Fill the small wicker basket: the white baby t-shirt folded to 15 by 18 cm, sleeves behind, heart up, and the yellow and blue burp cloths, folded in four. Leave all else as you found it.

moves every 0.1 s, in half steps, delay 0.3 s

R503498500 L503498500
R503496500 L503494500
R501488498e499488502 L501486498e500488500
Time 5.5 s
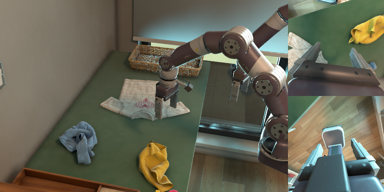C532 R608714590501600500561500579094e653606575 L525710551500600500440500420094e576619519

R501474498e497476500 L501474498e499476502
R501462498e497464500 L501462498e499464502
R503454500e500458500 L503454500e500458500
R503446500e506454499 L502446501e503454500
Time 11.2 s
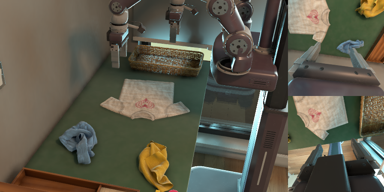C532 R537669644501600500524500597094e585561647 L477665574500600500477500403094e536574565

R478522514500476500500 L506524512500522500500
R474526516500470500497 L507528515500526500497
R474528518502468501500 L507530515500526500500
R471528519500468503497 L507530515500526500497
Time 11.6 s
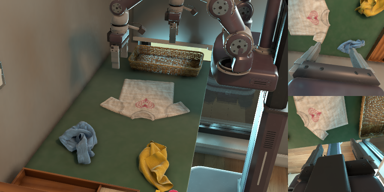C532 R536670645501600500518500598089e582562648 L477667575501600500472500404089e536574565

R471528519500468503500 L508530516500526500500
R473528517500468500497 L508530516502528501497
R473528517500468500500 L507530515502528501500
R471528519500468503497 L507530515500526500497
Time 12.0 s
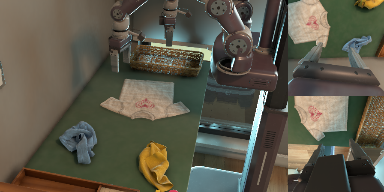C532 R529677648501600500495500600083e574566649 L478674578501600500454500411083e534577567

R471528519500468503500 L507530515499526502500
R473528517502468501496 L507530515499526502496
R473528517502468501500 L508530513500528500500
R473528517502468501497 L507530515500528500497
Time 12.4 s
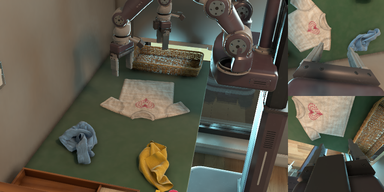C532 R523683652501600500471500596077e566571651 L479681581501600500437501422077e532580569

R471528519500468500500 L507530515500526500500
R471528519499468502497 L507530515502526501497
R470528518500470503500 L507530515502526501500
R471526516502468501497 L507530515500528500497
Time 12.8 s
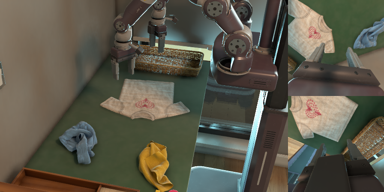C532 R517690656501600500448500586070e558576653 L480688584501600500422500437070e529583572

R473526517502468501500 L508530513500528500500
R471528519500468503497 L508530513500526500497
R471530519500468503500 L509530514500526500500
R473528517500468500497 L508532516500528500497
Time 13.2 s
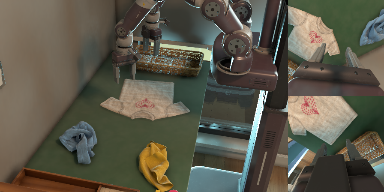C532 R510696660501600500429501571064e552583655 L481695588501600500411500454064e527587574

R473528517500468500500 L505530516502528501500
R471528516502468501497 L505530514502526501497
R471528516500468503500 L505528514500526503500
R471526516500468503497 L508530513500526500497
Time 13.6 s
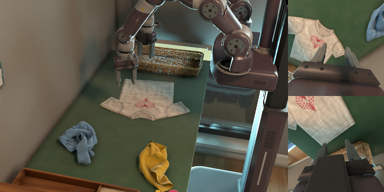C532 R503703664501600500414501552058e546590658 L482702591501600500404501473058e525592577

R471528519502468501500 L508530516500528500500
R473526517502470501500 L507530515500526500500
R478522514499476502500 L505524511500520500500
R485514511499482502500 L505516506500516500500
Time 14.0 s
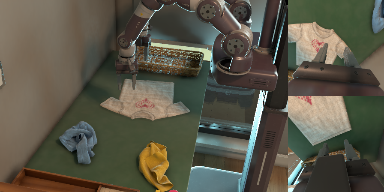C532 R497709667500600500404500530052e542598660 L483709594500600500400500493052e523596580

R494506505 L505506504
R500500500502498501497 L502500501502502501497
R501498498502500501497 L503498500502500501497
hold
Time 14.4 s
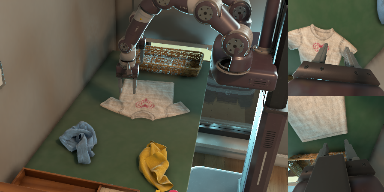C532 R491714671500600499401500511052e538605662 L484714596501600500400501509052e522600582

hold
hold
hold
hold
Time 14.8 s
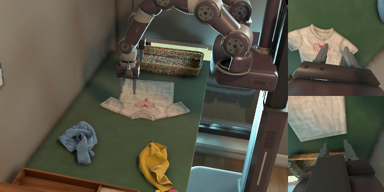C532 R491715671500600500401500510049e538606662 L484715597500600500400500510049e522601582

R504496498 L503496500
hold
R503496500
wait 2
R501514498 L501512498
R501530498 L503530500
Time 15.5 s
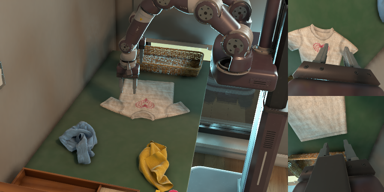C532 R491714671500600500401500510049e538605662 L484714597500600500400500510049e522600582

R501544498 L502546501
R500554497 L502554501
R501558496500498500500 L503558500
R502558497 L503558500
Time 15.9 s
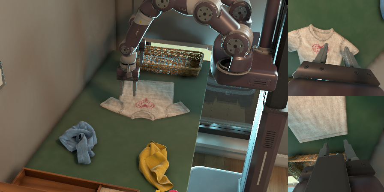C532 R491719671500600500401500510049e537608662 L484719597500600500400500510049e521603582

R502556497 L502556501
R502556497 L502554501499498502500
R500546497 L502544501
R501532498 L502532501
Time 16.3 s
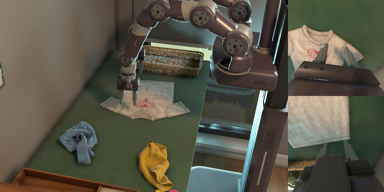C532 R491732670500600500400500509049e534618662 L484732597501600500400501510049e518613584

R501514498 L503516500
hold
hold
hold
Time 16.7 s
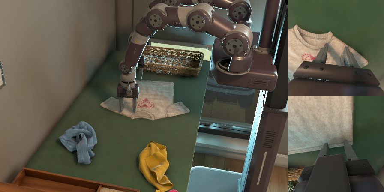C532 R491741670500600500400500509049e533627662 L484741597500600499400500509049e516622585

R502502501 L500500500
R502504501 L500504500
R503504500 L503506500
R501504498 L503504500
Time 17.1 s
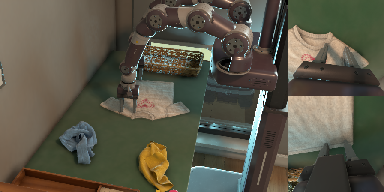C532 R491741670500600500400500509049e533628662 L484741597500600500400500509049e516623585

hold
hold
hold
R503502500 L501502498
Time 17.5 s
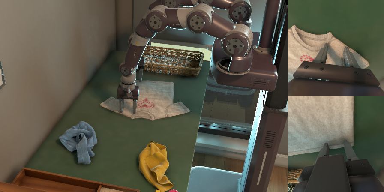C532 R491743670500600500400500509049e533629662 L484742597500600500400500509049e516624585

R503506500 L501506498
hold
hold
hold
R503500500 L503502500
